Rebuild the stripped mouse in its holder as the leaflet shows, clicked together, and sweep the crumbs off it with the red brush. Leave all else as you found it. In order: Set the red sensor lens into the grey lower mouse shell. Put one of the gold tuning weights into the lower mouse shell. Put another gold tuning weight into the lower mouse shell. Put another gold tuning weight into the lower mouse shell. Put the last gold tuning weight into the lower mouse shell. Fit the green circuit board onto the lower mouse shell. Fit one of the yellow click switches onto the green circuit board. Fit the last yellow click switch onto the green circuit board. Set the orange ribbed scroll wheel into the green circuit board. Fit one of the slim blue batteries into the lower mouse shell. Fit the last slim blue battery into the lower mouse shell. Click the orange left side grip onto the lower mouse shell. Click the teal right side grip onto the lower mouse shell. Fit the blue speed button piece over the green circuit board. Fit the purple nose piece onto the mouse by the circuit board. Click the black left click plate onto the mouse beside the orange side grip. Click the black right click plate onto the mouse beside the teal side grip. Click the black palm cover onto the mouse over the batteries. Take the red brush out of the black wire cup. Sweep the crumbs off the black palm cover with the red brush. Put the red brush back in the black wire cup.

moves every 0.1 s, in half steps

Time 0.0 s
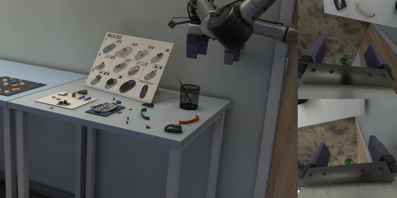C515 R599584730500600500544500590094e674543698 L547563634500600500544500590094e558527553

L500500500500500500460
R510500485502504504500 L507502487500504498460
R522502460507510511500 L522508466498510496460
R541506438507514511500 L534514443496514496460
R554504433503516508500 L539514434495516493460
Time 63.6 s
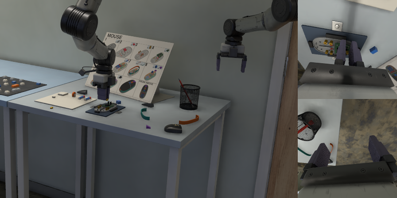C515 R592588699500600500600500492094e623514629 L459625691500600500544500590011e442539621

hold
hold
hold
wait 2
L500504500
L498508500
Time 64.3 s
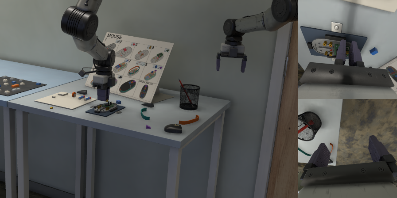C515 R592588699500600500600500492094e623514629 L459626690500600500545500589011e443539622

L500512500
L500512500
L500510500
hold
hold
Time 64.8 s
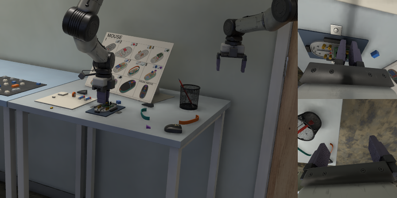C515 R592588699500600500600500492094e623514629 L459629691500600500545500589011e443540623

L500502500
L500504500
L500506500
L500510498
L500514498
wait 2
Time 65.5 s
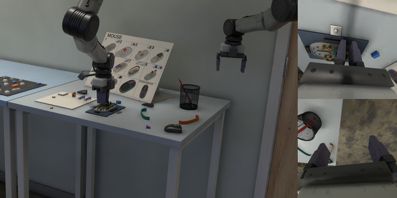C515 R592588699500600500600500492094e623514629 L459629690501600499545500589011e444540623

L502514500502498502500
hold
hold
L502508500
L502502498502500502510
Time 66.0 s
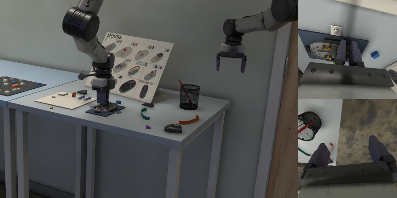C515 R592588699500600500600500492094e623514629 L458629690500600500544500590011e444540623

L502502500502500500504
L502502500500500500500
hold
hold
hold
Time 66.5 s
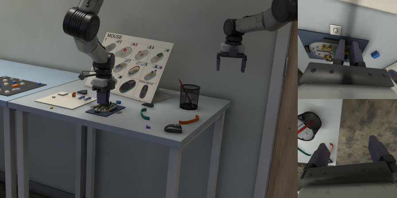C515 R592587699500600500600500492094e623514629 L459629690500600500544500590015e444540623

hold
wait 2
L500480500
L494462497500500500518
L465464486500498500500
L432476477e448466478
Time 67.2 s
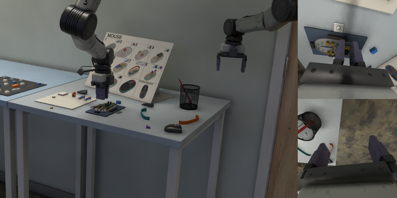C515 R592587699500600500600500492094e623514629 L456624689500600500544500590015e441537620

L403486467500496500500e436458477
L386496461500494500500e438454477
L380500457
L380500457500496500500
L388500462500494500500
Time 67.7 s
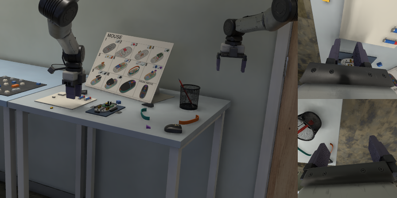C515 R592587699500600500600500492094e623514629 L426622678500600500540500592033e424525614

L405504468
L440520479500498502500
L471536491
L494528497
hold
